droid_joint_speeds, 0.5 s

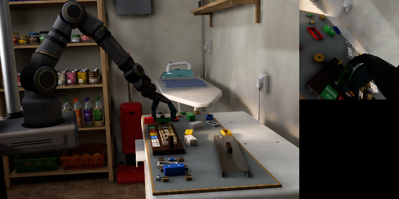R joints -34 27 -28 120 -32 1 55, 512 43 66, 0 0 -100, 98 -18 0, 52, tips 13 8 104, 20 72 105, 6 72 105. Torso joints 590. Base. Camera 166 -1275 399, 21 96 -18, 97 -23 -4

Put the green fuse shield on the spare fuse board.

[-0.04, 0.09, -0.04, -0.01, 0.03, -0.07, 0.02, 0.54, 0.000, 0.000, 0.000, 0.000, 0.000, 0.000, 0.000, 0.000, 0.000, 0.000, 0.000, 0.000, 0.000]
